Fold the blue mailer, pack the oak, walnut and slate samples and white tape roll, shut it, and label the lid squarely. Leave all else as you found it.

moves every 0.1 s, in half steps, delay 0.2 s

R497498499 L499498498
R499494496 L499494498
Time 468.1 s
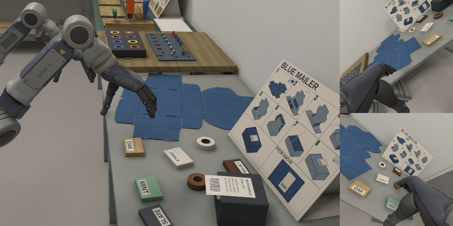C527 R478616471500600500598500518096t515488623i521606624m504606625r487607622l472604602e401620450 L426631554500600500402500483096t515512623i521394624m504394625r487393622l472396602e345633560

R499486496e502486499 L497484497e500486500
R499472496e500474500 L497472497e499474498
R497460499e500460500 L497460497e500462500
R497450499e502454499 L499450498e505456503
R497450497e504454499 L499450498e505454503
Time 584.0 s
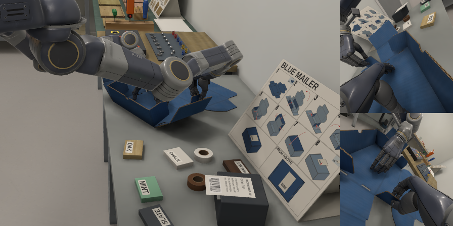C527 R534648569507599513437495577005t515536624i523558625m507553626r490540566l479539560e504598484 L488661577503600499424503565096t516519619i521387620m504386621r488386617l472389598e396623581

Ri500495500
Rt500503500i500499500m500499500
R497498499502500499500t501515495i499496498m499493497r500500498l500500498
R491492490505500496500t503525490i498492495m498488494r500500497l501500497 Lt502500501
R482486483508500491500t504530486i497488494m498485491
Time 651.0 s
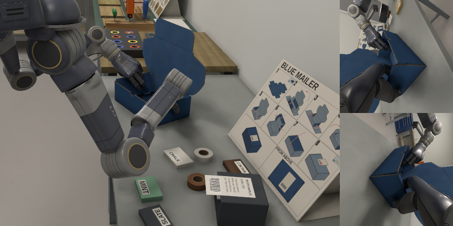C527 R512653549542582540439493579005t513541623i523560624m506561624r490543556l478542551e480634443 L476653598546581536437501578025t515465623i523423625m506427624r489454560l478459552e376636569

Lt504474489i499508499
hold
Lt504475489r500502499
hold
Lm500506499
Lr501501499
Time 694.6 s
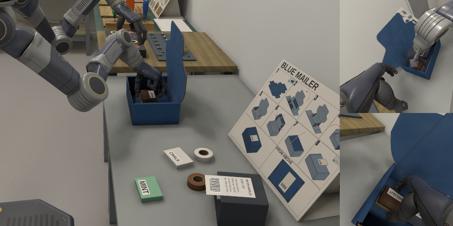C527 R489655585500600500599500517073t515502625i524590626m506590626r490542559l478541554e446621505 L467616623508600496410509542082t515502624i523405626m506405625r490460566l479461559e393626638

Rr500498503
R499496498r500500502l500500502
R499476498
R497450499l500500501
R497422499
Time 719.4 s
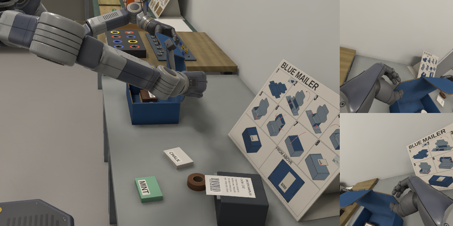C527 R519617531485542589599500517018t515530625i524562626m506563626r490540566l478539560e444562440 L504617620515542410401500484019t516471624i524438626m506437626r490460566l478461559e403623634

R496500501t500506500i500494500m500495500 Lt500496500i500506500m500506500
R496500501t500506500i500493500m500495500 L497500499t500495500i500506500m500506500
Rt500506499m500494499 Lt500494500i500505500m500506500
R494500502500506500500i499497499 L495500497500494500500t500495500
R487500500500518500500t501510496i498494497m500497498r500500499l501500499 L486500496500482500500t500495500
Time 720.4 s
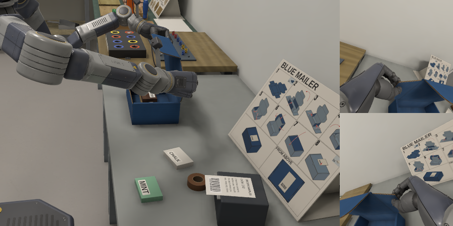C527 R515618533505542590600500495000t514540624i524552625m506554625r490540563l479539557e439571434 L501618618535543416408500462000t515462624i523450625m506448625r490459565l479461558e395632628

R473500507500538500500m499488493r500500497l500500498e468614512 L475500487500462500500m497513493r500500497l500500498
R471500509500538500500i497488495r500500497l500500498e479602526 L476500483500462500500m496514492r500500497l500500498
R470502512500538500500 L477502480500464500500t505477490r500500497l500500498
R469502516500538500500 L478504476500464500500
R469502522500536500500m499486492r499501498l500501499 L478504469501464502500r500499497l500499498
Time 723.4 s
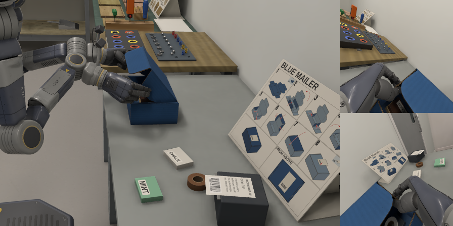C527 R487633542577542549554499416000t516539624i521553626m508553625r490543556l478542550e407642473 L477633600589541479477501403000t515463624i521448626m507449625r490457556l478459551e355645593

R501506508t500499500i500501500m500501500 L502516493
R502504508t500498500i499502500m501503500
R502502508t500497500i500504500m501504500
R501500508t500496500i499504500m501505500
R497496503t500489500i500513499m501512500r500499504l501498502
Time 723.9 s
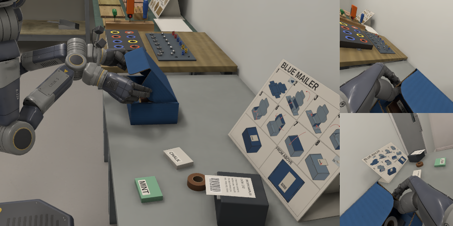C527 R487633542576542549554500416004t516537624i521556626m508555624r490543556l478542550e400644477 L477633600589540479477501403000t515463624i521448626m507449625r490457556l478459551e354645592

R480492492500494500500t500481500i500519499m500514500l501498505 Lt500476490i499515494
R466488479499490503500t500476500i501527498m500519501r500498507
R474484464494480506500t500483500i502518500m500515501r500499504l500499506 Li498513495
R492482456490470509500i502508500m499512500 L501508496t497475489i496510496m498511493
R502480455488464510500r500500502l500500504
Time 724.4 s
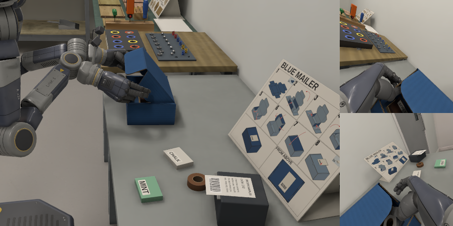C527 R483631540572544554560500420048t515515625i522581625m508575625r490541561l479540555e403642471 L477634599589541478476500403000t517463624i526449626m507451624r490457556l478459551e354645592

R503478457488464510500m498503500
R504476461486466509500r500500502
R505472469483466507500r500500502
R506466479478466503500
R505462488475466500500
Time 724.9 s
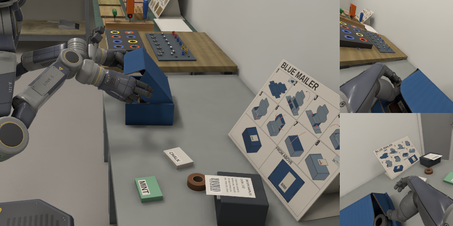C527 R483626529548556567582498443060t515509624i524584626m506584625r490541564l478539560e408625443 L477634599588541478476500403000t517463624i526449626m508450624r490457556l478459551e354645592

R505460496472466498500e548400453
R504458501470468497500e553390462
R505456503467468496500
R506456504467468496500
R506458513467468496500
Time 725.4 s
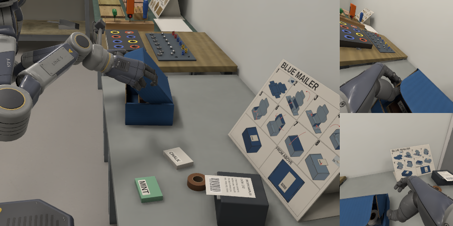C527 R484616526528573562595486473060t515510625i524584626m506584625r490541566l478539560e419600429 L477634599588541478476500403000t517463624i526449626m508450624r490457556l478459551e354645592

R504458526470468497500
R504462553472472503500e574396540 Le502502499
R504466578471476507500e598420570
R503474600471482509500e608438602
R499484608474486510500e600444621
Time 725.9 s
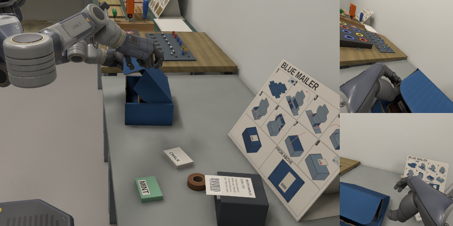C527 R485606534513589544598482506060t515510625i524584626m506584625r490541566l478539560e433570430 L477634599588541478476500403000t517463624i526449626m508450624r490457556l478459551e354645592

R493502603472492511500e585454628
R491522589472498511500e567468624
R490536562481500506500e542492592 Lt496475489m497510494
R494540533490502503500e522506556
R495540512496502501500
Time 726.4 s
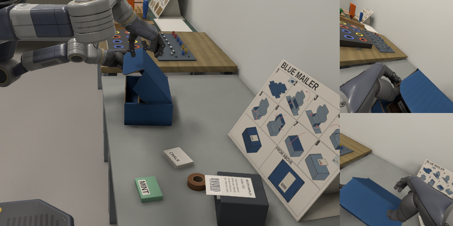C527 R484607559500598520598496518060t515510625i524584626m506584625r490541566l478539560e458557462 L477634599588541478475500403000t517463624i526449626m508450624r490457556l478459551e354645592

R497536503
R498522501
R498508501
Rt499500500
hold
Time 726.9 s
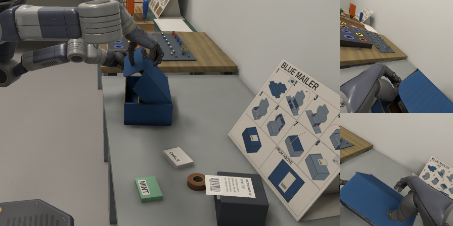C527 R484615562500598517599497517060t515510624i524584626m506584625r490541566l478539560e462560469 L477634599588541478475500403000t517463624i526449626m508450624r490457556l478459551e354645592

R496500499 Lt497481492i496507497m498508496
R489502497499506498500 L500504500t499493498i499502499m499502499
R482506495500512494500 L500502500t500501500i500499500m500499500
R478506497499516492500 Lt500502500i501498500m500498500
R479506498500514494500 L500500500t500503500i501497500m501496500
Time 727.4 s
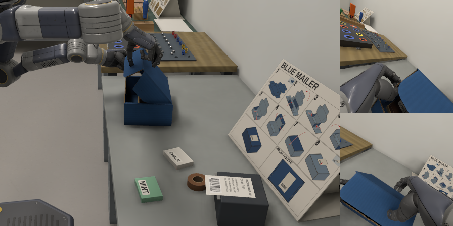C527 R483616561501598517599496514060t515510624i524584626m506584625r490541566l478539560e462560470 L477634599588542477475500403000t517464624i526448626m508450625r490457556l478459551e354645592

R487502498501508496500t500501500e502496514 L499498498t500504500i500496500m501495500
R494500500e501496504 L496496499t499511500i500485500m500486500r500502503l500500503
Re500494500 L478492505501504502500t498512500i499484500m500484501r500501503l500501503
L460490513501510504500t498507500m499487501r500502506l501502506
L465488522502520508500i498495500m498494501r500501503
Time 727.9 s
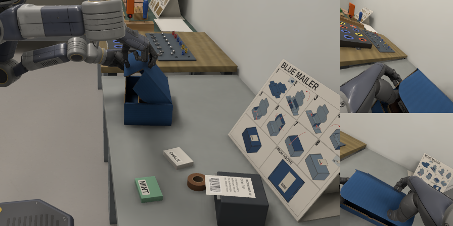C527 R480617561507598517600492506060t515510624i524584626m506584626r490541566l478539560e463559473 L477634599587542477474500403018t517472625i526438626m508439624r490458557l478459552e354645592

L481484533505530509500m498498500l500500503
L493482538505534509500r500502503l500500502
Rt500499500 L495482537505536509500r500501504l500500502
L496482535505538509500r500500504
Rm500499499 L496480533507536508500r500500502
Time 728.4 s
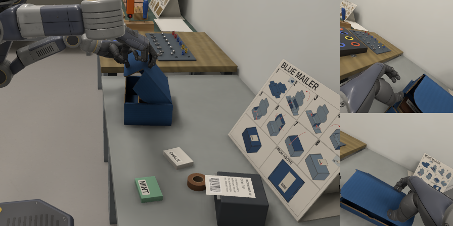C527 R479617561507598517600492506060t515510624i524584626m506585626r490541566l478539560e463558473 L471630606577550459453500412032t515477625i524430626m506430625r490460563l478460558e350644588

R497500499 L496482528507532508500r500500501
Rm500499500 L497486522504526507500
L497492511501516504500
Rm500498500 L499496503
Rt501500500
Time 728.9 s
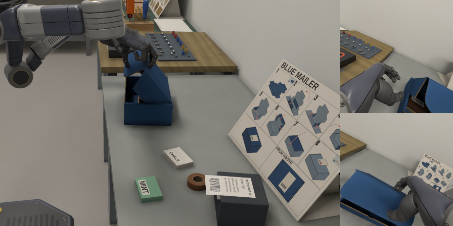C527 R480617561507598517600492506060t515510624i524584626m506584625r490541566l478539560e463559473 L469627614559557443430500428032t515477625i524430626m506430625r490460566l478460559e365646594

hold
hold
hold
R504508499502500493500t500505500i500492500m500500501 L500496506508510498500
R510516497501498485500i500490500 L504492513514518498500
R510520497500498481500i500495500m500501500 L508490518520526498500
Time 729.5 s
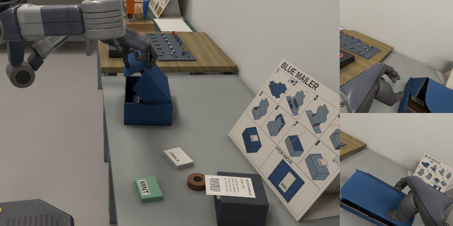C527 R480617561507598518599491506060t515509624i524584626m506584625r490541566l478539560e463559473 L469627614557557442429500430032t515477625i524430626m506430625r490460566l478460559e366646595

R504520499500498481500t499501500i500499500m500499500 L509490522522532497500
R499520498501500483500t500507499i499497499m500496499r500500499l501500499 L510490524524534497500
R493522498501500485500r500500498l501500498 L510488524526534496500
R484534497502500479500t500508499m500496499l500500497e507520529 L509488522527534498500
R476544497503500470500t499507500i500496500m500496500r500500499 L511488522525534498500
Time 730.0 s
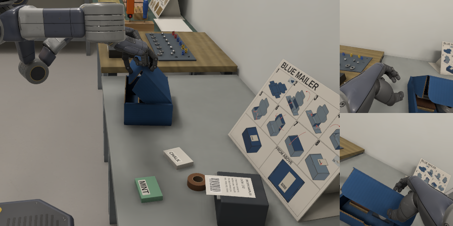C527 R481622561523596519597475507052t516512624i524577625m506582625r490541564l479539559e463561475 L471625620543568441413515453032t515477625i524430626m506430625r490460566l478460559e377645603

R476544497502500468500 L513490521524534497500
R480538498503500470500t500506500i500495500 L511490522526534496500
R482536497502500474500e504538547 L509488520526532496500e522488524
R483532499502500479500e501534544 L509488520524532497500e534472542
R489520499502500487500e499524530 L507490517521528500500
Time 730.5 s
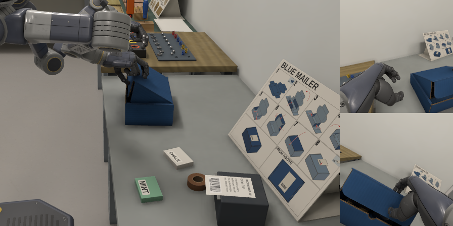C527 R477631560547586521587451507046t515516624i524575625m506578625r490540563l478539557e466570485 L474622626527581448404524488032t515477625i524430626m506430625r490460566l478460559e388640615

R496510499m500498500 L504492513516520499500
L502494506508512499500
Rt500506499i500495499m500496499r500500499
hold
hold
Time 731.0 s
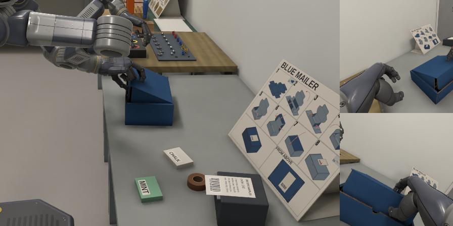C527 R476634560554582522583444506045t515517624i524575625m506578625r490540563l478539557e466574491 L475621630518587455404526510032t515477625i524430626m506430625r490460566l478460559e395634623

Ri500495500l501501499
hold
L499498498
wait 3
R496498499499500509500t500502500i500498500m500499500
R493498498498500520500t501500500i500501500m500500501
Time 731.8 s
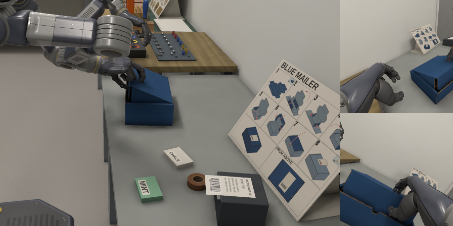C527 R476634560554582522583444506043t515518624i524574625m506577625r491540562l479540556e466574491 L476621630519587455404525510032t515477625i524430626m506430625r490460566l478460559e395634623

R492498496498500526500t500498500i500502500m500502500
R491502497498500528500t500497500i500502500m500502500e499482471
R489504497498498528500t500495500i500503500m500503499
R489506497498498528500t500492500i500509500m500506500r500500501l500500501
R487510498498500526500t500489500i499514499m500510499r500500502l500500502
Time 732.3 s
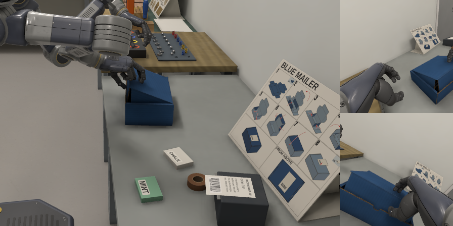C527 R474634560539590520591459507048t515517624i524577626m507581625r491540562l479540556e466572485 L476621630519587455404525510032t515477625i524430626m506430625r490460566l478460559e395634623

R489512497497500524500i499512499m499509500
R491516499498500520500i500505500m499507500r500500502l500500502
R493520498499500515500i500499500r500500502
R493520498499500511500l500499501
R497518497500502506500m500499501r500500502l500499501e500504500
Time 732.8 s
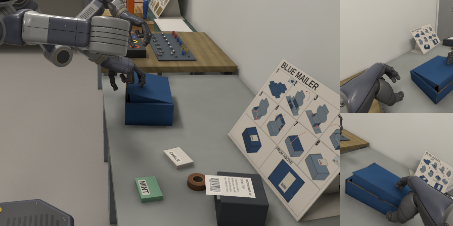C527 R470637560518597518598480508073t515505624i523592625m506594624r491540564l479540558e465571479 L475621630519587455404526510032t515477625i524430626m506430625r490460566l478460559e395634623

R497514499m500498501
R497512499501500502500m500497501
R497514499m500496501
R499514498m500495501
R497510499
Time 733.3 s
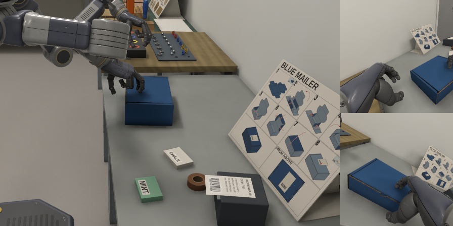C527 R469641559513597518599486508073t515504624i524589625m506596625r491540566l479539559e465573479 L476621630519587455404525510032t515477625i524430626m506430625r490460566l478460559e395634623

Rm499495501
Rm499494501
Rm499493501
R497504499t500506500i500495500
R496480499t500513500i500487500m500487500
R498452494t500513500i500487500m500488500e498468486 Le498500501
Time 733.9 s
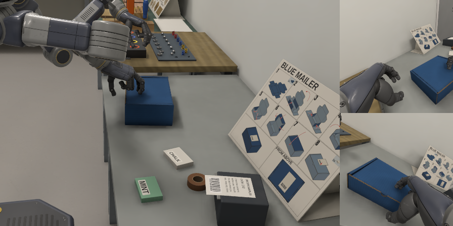C527 R469642559514597518598484508073t515504624i524589625m506594625r491540566l479539559e465574479 L475621630519587455404526510032t515477625i524430626m506430625r490460566l478460559e395634623

R515434474500500500500t500512500i500488500m500488499e490452461
R532434448499502496500t500508500i500495500m500488500e480448431
R545454425498502494500t500501500i500496500m500490500e468458405
R556476413498502494500t500501500i500498500m500495500e456468396 L499498496
R559488408500502494500i500499500e446474402
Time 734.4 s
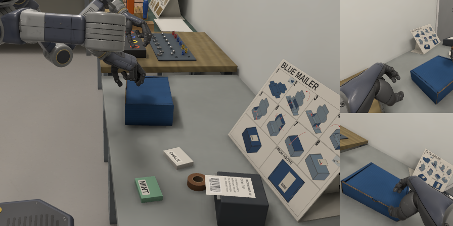C527 R473631554514597518599485507040t515520624i524573625m506577625r491540566l479539559e463565471 L476621630519587455404526510032t515477625i524430626m506430625r490460566l478460559e395634623

R559490408499502492500t500510499i500496500m500496499r499500498l500500499e440476406
R559488408498502492500t500501500i500499500m500499500r499500500l501500500e436478420
R559488408498502492500t500508499i500495500m500495499r500500498l500500499
R557488408498502492500t500497501i500501501m500501501r500500501l500500501e434510431
R559486408498502492500i500502500
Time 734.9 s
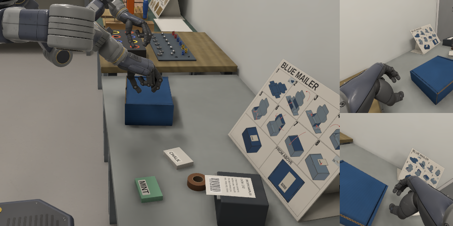C527 R487627532519597516598480506030t515525624i524570625m506570625r490540565l479539559e448557445 L476621630519587455404525510032t515477625i524430626m506430625r490460566l478460559e395634623

R559488408499504492500
R557490408499504492500m500501500e447490465
R550492406497504490500e451490472
R542492402496504489500e449496472
R530494398495504485500e441514466
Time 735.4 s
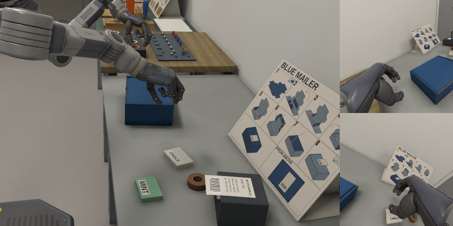C527 R505623504527595514596472504033t515523625i524571625m506571626r490540566l478539560e430557430 L476621629519587455404525510032t515477625i524430626m506430625r490460566l478460559e395634623

R520496393496506480500e432532463
R511500391495508478500
R505502391495508478500
R503502392495508478500e426560478
R504502394493506477500e431562486 Le502498499
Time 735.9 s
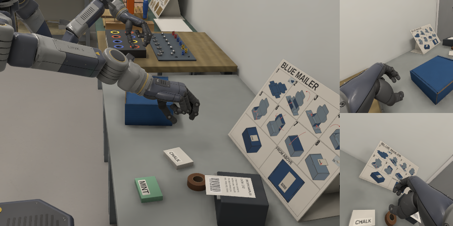C527 R514622476541591508591459501033t515523625i524571625m506571625r490540566l478539560e413562421 L476621629519587455404525510032t515477625i524430626m506430625r490460566l478460559e395634623

R504502394493506477500e433576494
R503502396495508478500e437580501
R501502411496508480500
R502502434495504485500
R502502466498502492500
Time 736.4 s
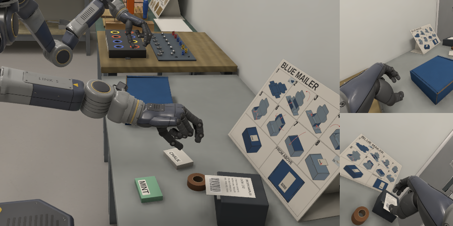C527 R516623446559581500581441498033t515523625i524571625m506571625r490540566l478539560e393580418 L476621629518588455404525510032t515477625i524430626m506430625r490460566l478460559e395634623

R499498490
hold
hold
hold
hold
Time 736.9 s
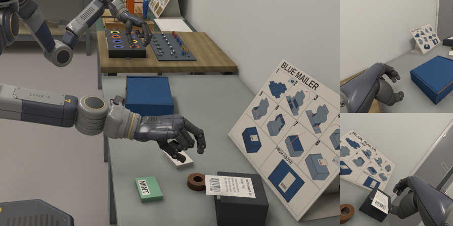C527 R517623437564577498577436497033t515523625i524571625m506571625r490540566l478539560e389588419 L476621629518588455404525510032t515477625i524430626m506430625r490460566l478460559e395634623

R499498503
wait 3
R499518503500500487500
R501540502498500475500
R500554500499500471500
R500554500499500471500
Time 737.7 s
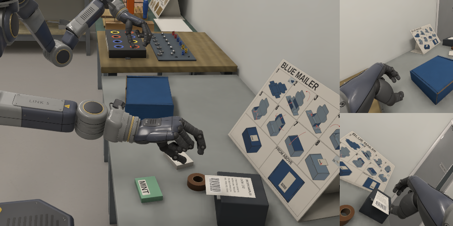C527 R517626438569573498573431498033t515523625i524571625m506571625r490540566l478539560e388595421 L476621630519588455404525510032t515477625i524430626m506430625r490460566l478460559e395634623

R506554500499500471500
R519560500498500469500
R528558502500500473500
R532542502501502485500
R535514499500502494500
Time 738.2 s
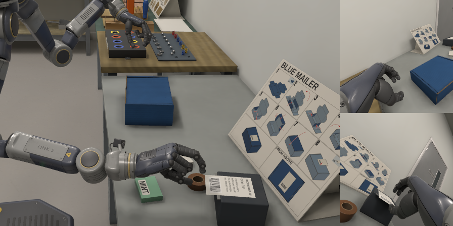C527 R521640437586551497551414499033t515523625i524571625m506571625r490540566l478539560e388635452 L476621630519588455404525510032t515477625i524430626m506430625r490460566l478460559e395634623

R533500498
R525496498
hold
hold
hold
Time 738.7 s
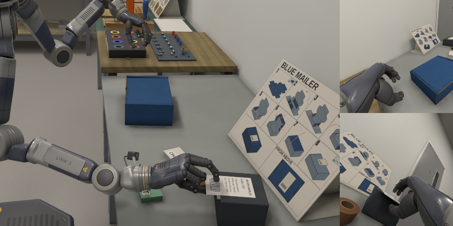C527 R530644437588547497547412499033t515523625i524571625m506571625r490540566l478539560e399638459 L476621629519588455404525510032t515477625i524430626m506430625r490460566l478460559e395634623

hold
Rt500505500i500498500m500496500 Lt500496500i500506500m500503500
Rt500506500i500496500m500495500 Lt500488500i500507500m500512500
Rt500506500m500495500 Li500507499m500511500
Rt500505500i500496500m500495500 Lt500495500i500507500m500506500
Rt500505500i500496500m500495500 Lt500499499i499503499m500501499
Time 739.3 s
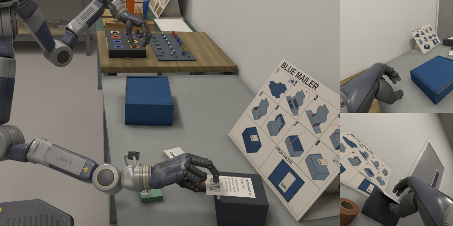C527 R530644437588547496547412499026t515527625i524569625m506567625r490540566l478539560e399638459 L476621630519588455404525510019t515470625i524435626m506437626r490460566l478460559e395634623

Rt499505500i500496500m500495500 Lt500494498i499505499m500503499r500500499
Rt499505500i500496500m500494500 Lt500498499i500502499m500501499r500499500
Rt500505500i500496500m500494500 Lt500493498i500504499m500504499r500500499l501500499
Rt500505500i500496501m500494500 Lt501490497i499506499m500505498r500500497l501500497
Rt500505499i500496500m500494499 Lt501488496i499507498m500506498r500500497
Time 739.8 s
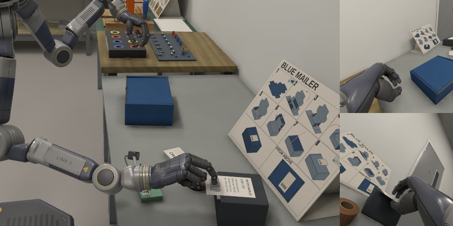C527 R530644437588547496547412499012t515535625i524563625m506559626r490540566l478539560e399638459 L476621630519588455404525510006t515463623i524442625m506442624r490460566l478460559e395634623

Rt500506500i500495500m500494500 Li499504499r500500497
Ri500493500m500498500 Lt499509503i501495501m500495502r500500502l500500502
Rt500500499m500500499 Lr500500502l500500502
Rt500499499i500494500 Lr500499503
Rt501508497i499497498m499494497r500500499l501500499 Lr500500502l500500501
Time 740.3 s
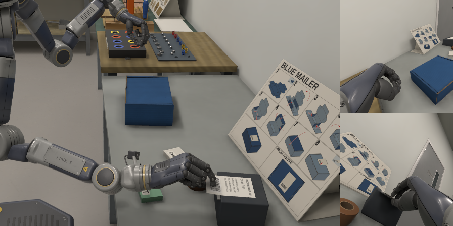C527 R530644437588547496547412499001t515539625i524556626m507554626r490540566l478539560e399638459 L476621630519587455404525510000t516456621i523445624m506446623r490460563l479460557e395634623

Rt501516495i499496497m499491497r500500497l501500497
Rt502522492i498494496m499490496 Ll500501501
Rt502519493i498493497r500500497l501500497
Rm499489495r500500497l501500497
Rt502517494
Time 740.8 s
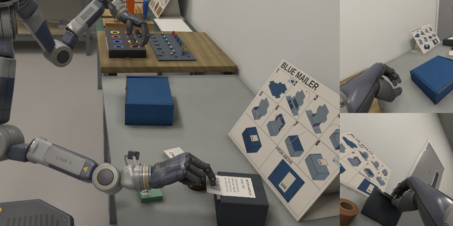C527 R530644437588547496547412499000t515541624i524554625m506553626r490540564l479539557e399638459 L476621630519587455404525510009t515465624i524441625m506441625r490460566l479461559e395634623

Rr500500497l500500498
Rt502516494m500488494r500500497l500500498
Rl500500498
Rr500501497l500501498
hold
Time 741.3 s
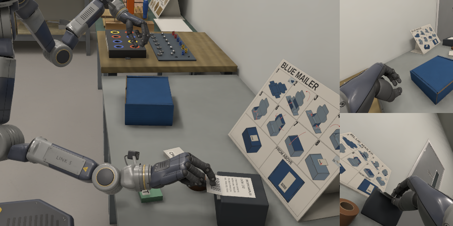C527 R530643437588547496547412499000t515542624i523554625m507553626r490540559l479539554e399638459 L476621630519587455404525510009t515465624i524441625m506441625r490460566l479461559e395634623

hold
hold
Rr500501499l500501499
R500500500
R496488501
R490476501m497487493r499502499l500501500
